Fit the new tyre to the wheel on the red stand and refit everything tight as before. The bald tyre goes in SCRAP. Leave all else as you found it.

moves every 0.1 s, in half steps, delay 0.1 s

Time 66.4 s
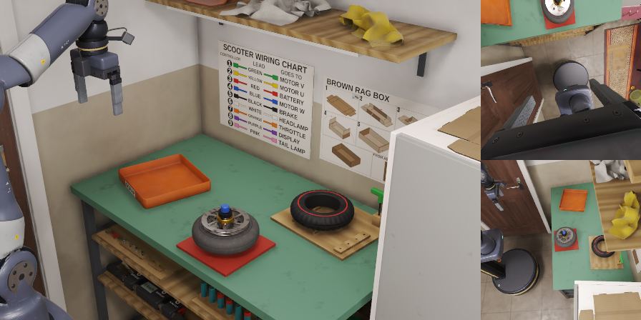C527 R422634576500600500579500439110e381599504

B557488486
B561487485
B564486484
B565486483
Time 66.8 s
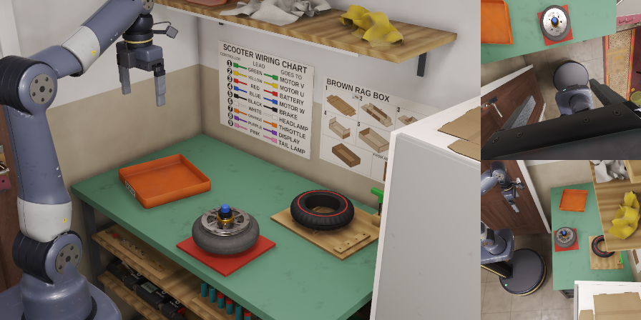C527 R446634591500600500577500436110e400599519

B565486484
B563487485
B557488486
B552489487
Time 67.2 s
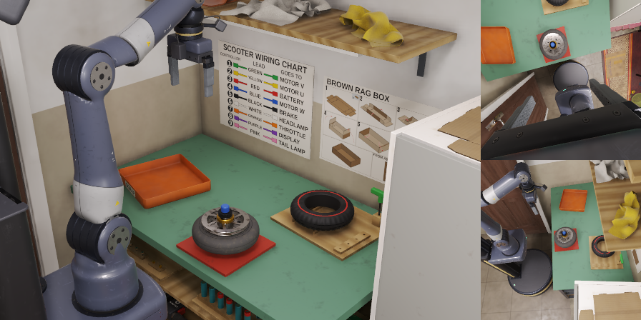C527 R473634605500600499573500432110e423599536

B545490489
B536492491
B526495493
B514497496
